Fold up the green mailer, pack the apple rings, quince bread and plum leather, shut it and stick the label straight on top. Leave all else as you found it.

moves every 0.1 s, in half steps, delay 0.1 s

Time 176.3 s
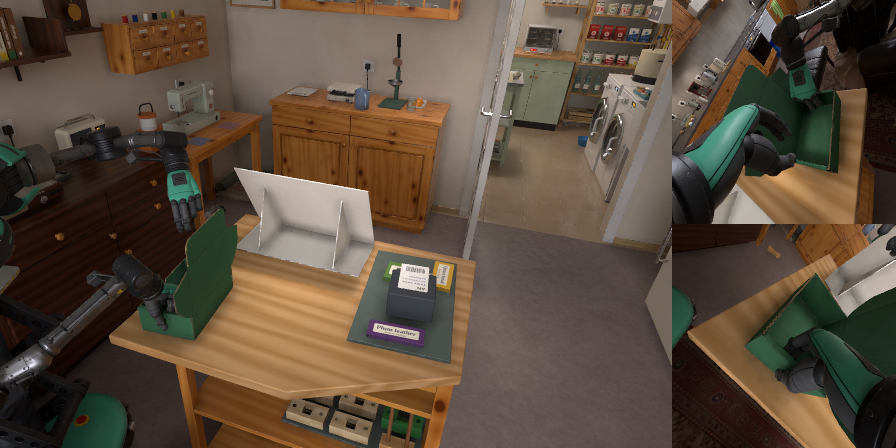C529 R403686454508599485510514599004t515541623i523561624m506559624r490544555l478542551e346665381 L404644503506600494456508589026t514474625i524433626m507433625r490460567l479461560e328619576

L521430463484434499500
L533430457486434498500
L545440452487438496500
L559452451489444498500
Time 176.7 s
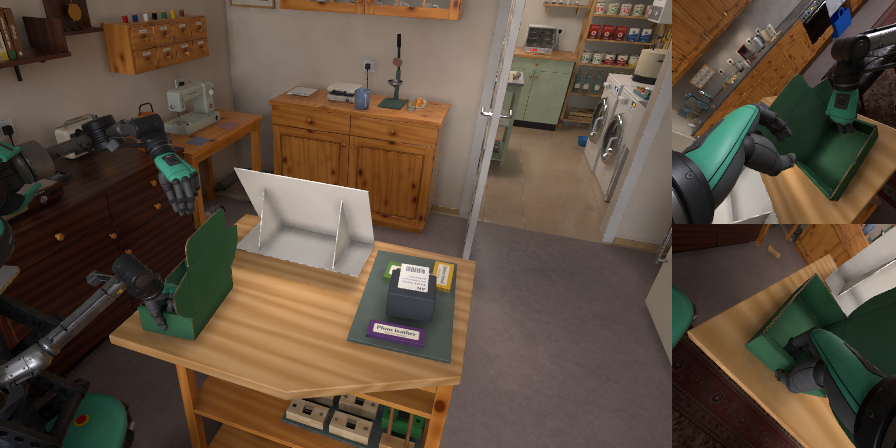C529 R403686454508599485510514599004t515541623i523561624m506559624r490544555l478542551e346665381 L408628496511599487421517559026t514474625i524433626m507433625r490460567l479461560e328611575

L574474454490454499500
L582494456493464502500e549470428
L568506468496476502500
Rt502528486i498488495m499491496 L547506479497484500500
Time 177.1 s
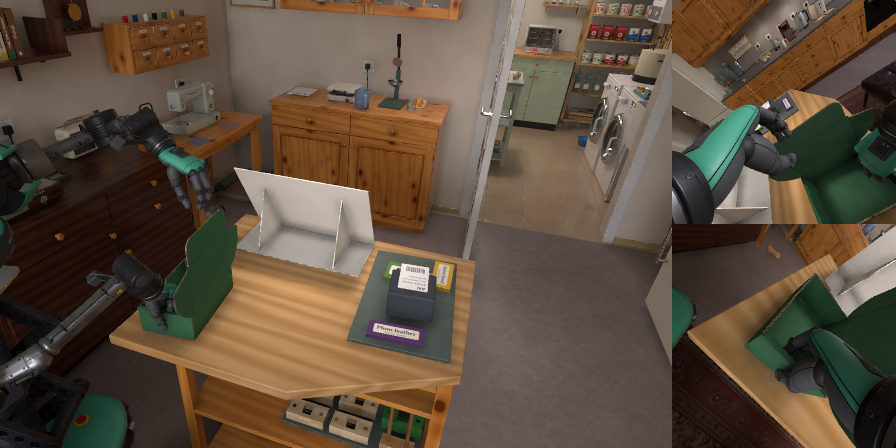C529 R403686454508599485510514599004t515541623i523561624m506559624r490544555l478542551e346665381 L423621485517598485406520526026t514474625i524433626m507433625r490460567l479461560e339603560

L525508491
hold
hold
hold
